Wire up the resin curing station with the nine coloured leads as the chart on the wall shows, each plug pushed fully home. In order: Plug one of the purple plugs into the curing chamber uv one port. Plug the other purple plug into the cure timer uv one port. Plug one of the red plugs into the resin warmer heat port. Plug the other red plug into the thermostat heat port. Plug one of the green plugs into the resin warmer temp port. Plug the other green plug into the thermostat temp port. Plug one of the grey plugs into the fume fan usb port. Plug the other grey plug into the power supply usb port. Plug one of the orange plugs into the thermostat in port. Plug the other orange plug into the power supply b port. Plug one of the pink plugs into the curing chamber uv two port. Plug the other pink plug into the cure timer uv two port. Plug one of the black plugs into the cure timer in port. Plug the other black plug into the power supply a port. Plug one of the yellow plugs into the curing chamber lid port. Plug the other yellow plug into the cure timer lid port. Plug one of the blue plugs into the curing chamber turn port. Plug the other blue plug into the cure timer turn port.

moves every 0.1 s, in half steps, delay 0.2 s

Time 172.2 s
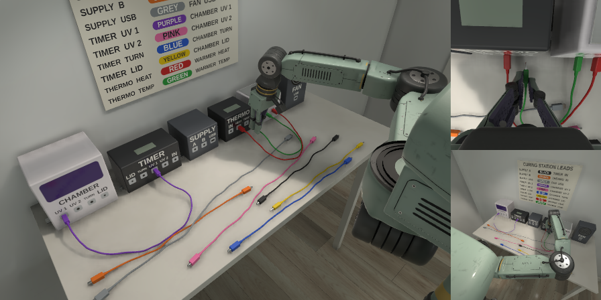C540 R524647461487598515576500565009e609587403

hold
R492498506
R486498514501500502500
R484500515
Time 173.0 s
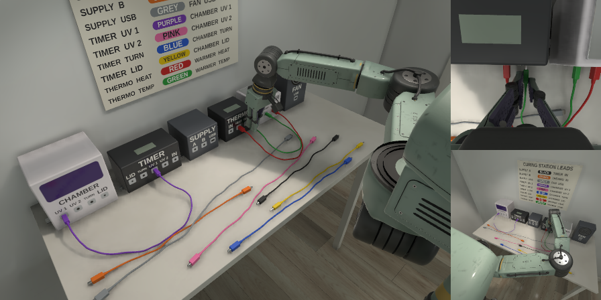C540 R521647464486598516576500565009e606587405

R484500518
Re494498502
hold
R495500504
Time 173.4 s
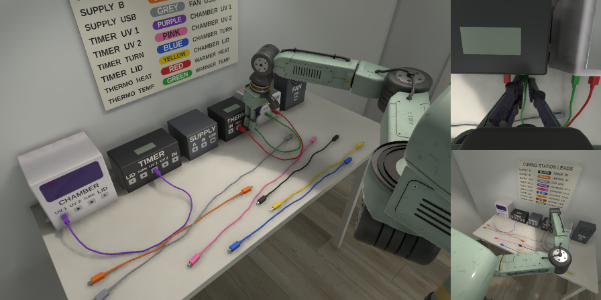C540 R520647466487598515576500565009e603588406

R502500499502500503500
R502500496501500502500
hold
hold
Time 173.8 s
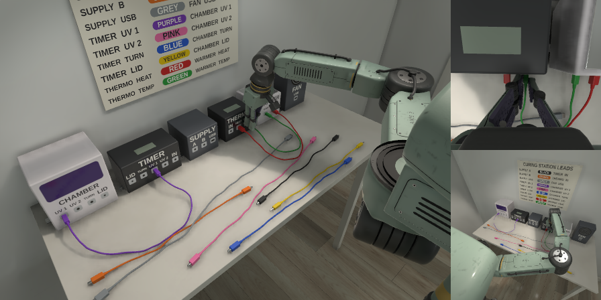C540 R520647466486598516576501565009e604588406

R500500497500500500517
hold
hold
hold
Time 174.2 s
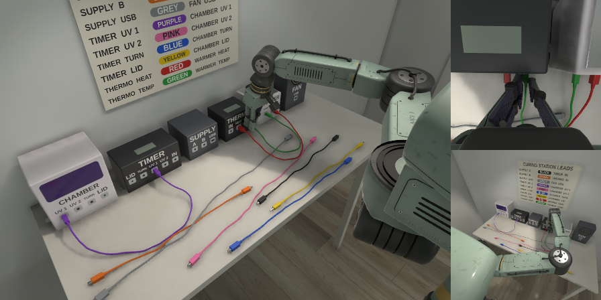C540 R520647465486598516576500565013e604588406

hold
hold
R502488499
R502470499
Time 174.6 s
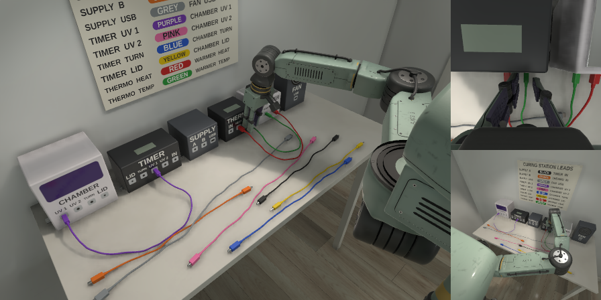C540 R520647465486598516576500565026e604588406

R513460494500510500500e507470492
R532462492500528500500
R548470493500544500500
R549480494498550501500
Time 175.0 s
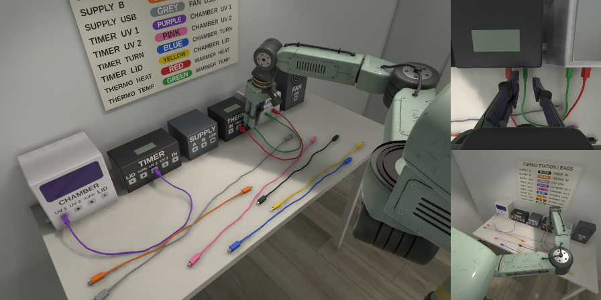C540 R522641464487598517580500560026e605584405

R550488498497554500500e520476484
R548492500499556498500e516474485
R550494501500560500500e514478486
R548498500500558500500e514484486
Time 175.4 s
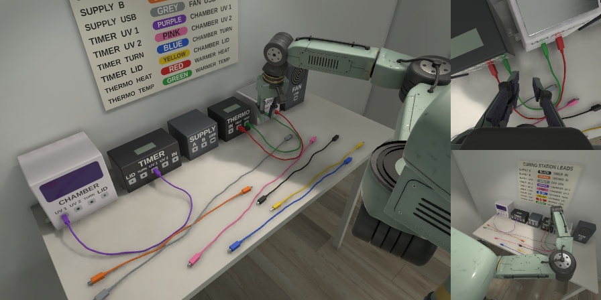C540 R533636463494598520597501526026e611579401

R547498501499556498500e511486488
R547498501499556498500e508486491
R545500502500556500500e508486491
R548502503500558500500e507490492
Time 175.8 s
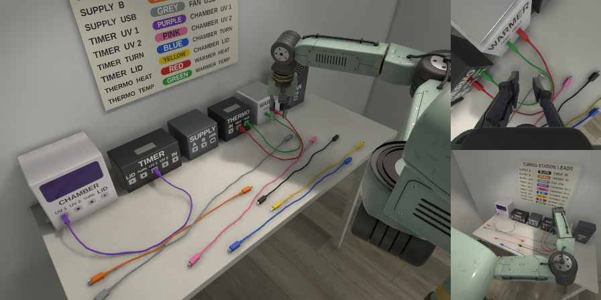C540 R543636464503598521599500483026e614575398

R547502504500554500500e507492492
R543504506500546500500e507492492
R532504505500530500500e505498496
R517502502
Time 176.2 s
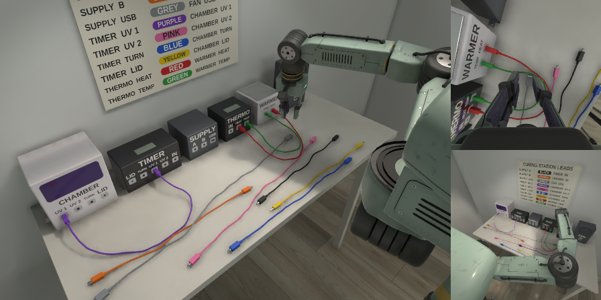C540 R553636464511598518584501446026e616573396

hold
hold
R486524486499502498500
R475546472499504498500
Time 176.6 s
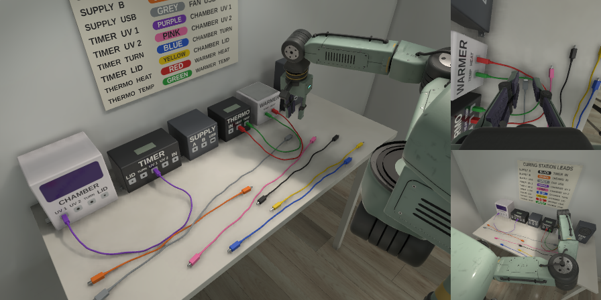C540 R556636465512598517578501438026e617573395

R468556467500504500500
R469554468500504500500e496518508
R478552476500504500500e496518508
R490546488e499518506
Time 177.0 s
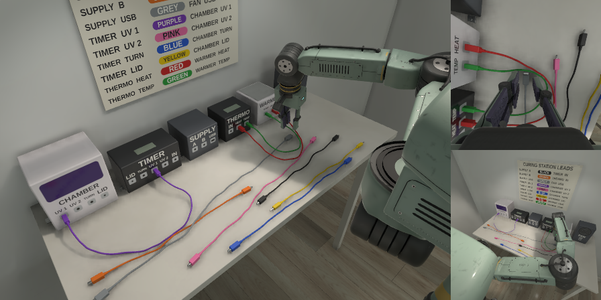C540 R551646459513598516577500436026e616576397

R496536495e498512504
R499524498e500510503
R500512500
hold
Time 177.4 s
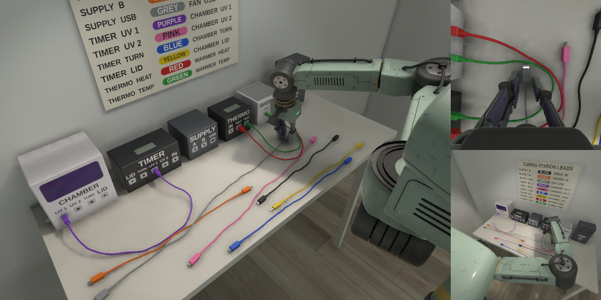C540 R549655457514598516576500435026e615579398

hold
R502484499
R504462499
R507438505500498500500
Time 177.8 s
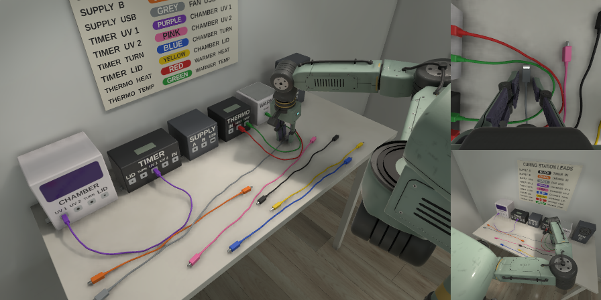C540 R549655457513598516576500435026e615580398

R509434511e500468490
R515454519500496500500e499476493
R516480523500494500500
R511496517
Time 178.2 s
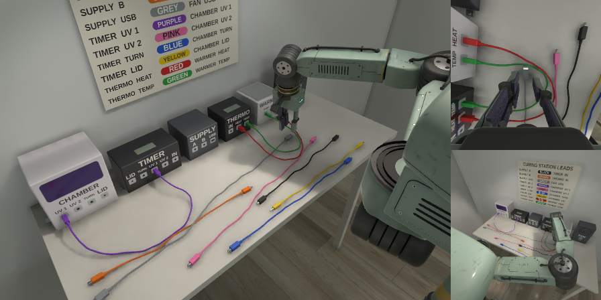C540 R550643458513598516577500436026e616575397

hold
hold
hold
R489526486499502498500
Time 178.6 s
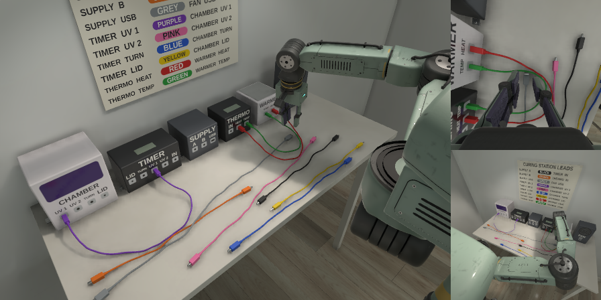C540 R552642461513598516578500438026e616574396

R480548475499506498500
R483558478500506500500
R490550488e499518506
R498538494500502500500e498512504
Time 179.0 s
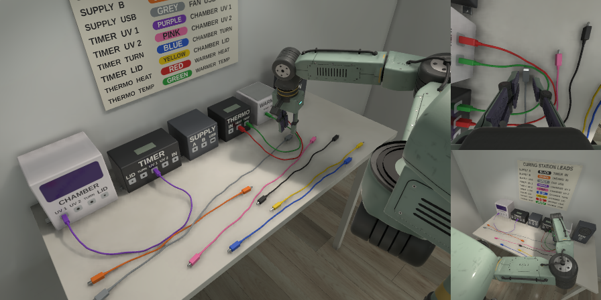C540 R550648458514598516577499436026e615577397

R499526498e500510503
hold
hold
hold
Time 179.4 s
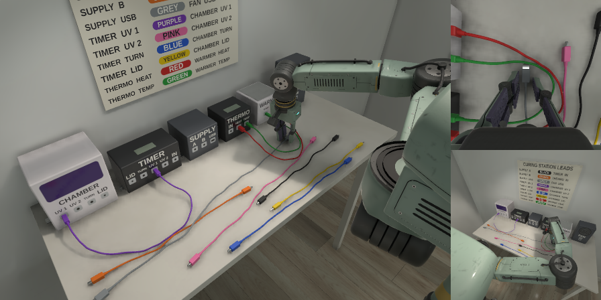C540 R549655457514598516576500435026e615580398

R502484499
R503460498
R507438505500498500500
R510434512500496500500e501466489
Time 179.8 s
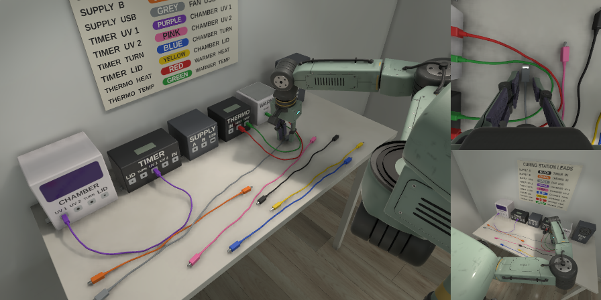C540 R549653457514598516576500435026e615579398

R516454523500494500500
R518480526500494500500
R514498517
hold
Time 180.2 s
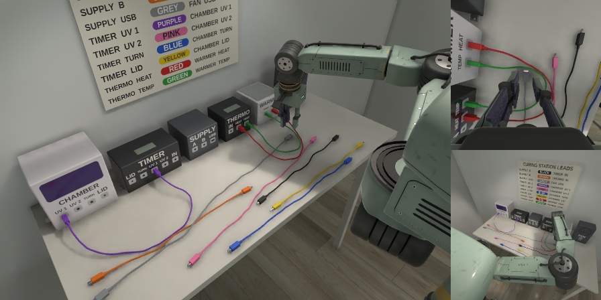C540 R552642460513598516578500437026e616574396

hold
hold
R487524487500504500500
R477546475500506500500
R478556476500506500500
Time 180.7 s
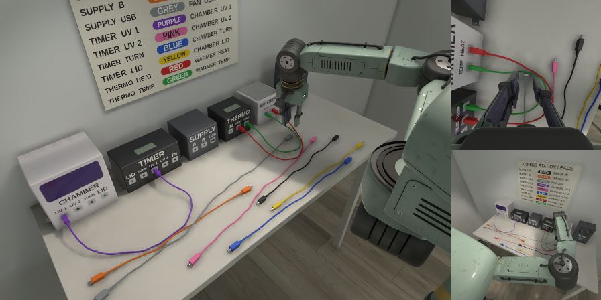C540 R553642461513598516578500438026e616574396

R489550486500504500500e498518507
R495540494e497512505
R499526498
R500514500
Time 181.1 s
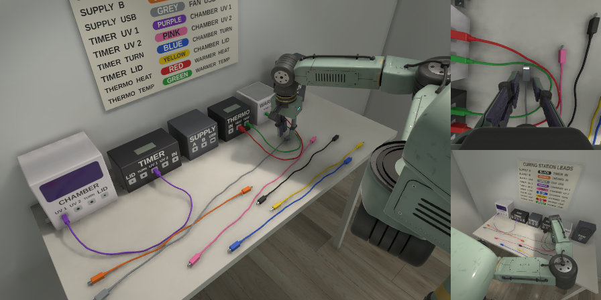C540 R549652457514598516576500435026e615579398

hold
hold
R500504500500500500474
hold
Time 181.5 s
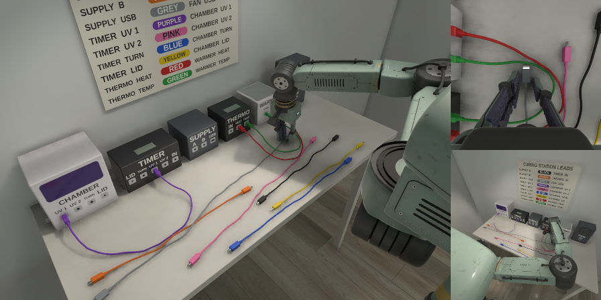C540 R549655457513598516576500435026e615580398

hold
hold
R502504499499500498500
hold
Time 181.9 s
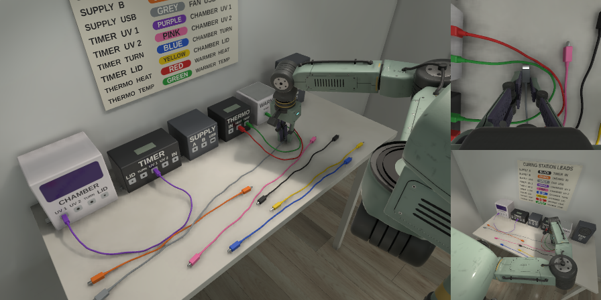C540 R549655457513598516576501435016e615580398

hold
hold
R503488500
R505460503499496498500
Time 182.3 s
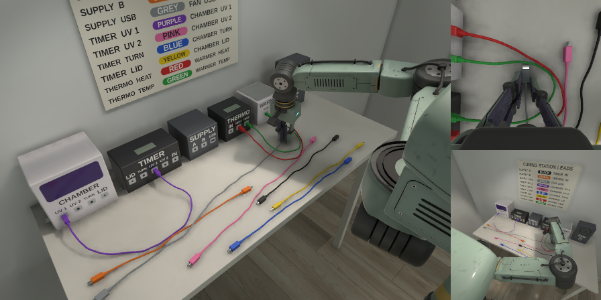C540 R549655457513598516576500435015e615580398

R512436518500482500500
R524432540500464500500e510476487
R535446557500450500500e511486488
R537460565500442500500e511498491
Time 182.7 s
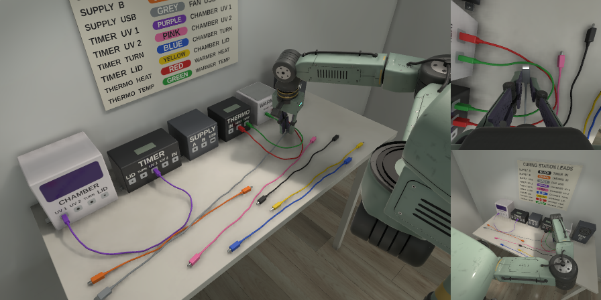C540 R551646459512598517581500442015e616577397

R538476564500442500500
R537486562500442500500
R540494563502442499500
R539496561503442500500e501518504
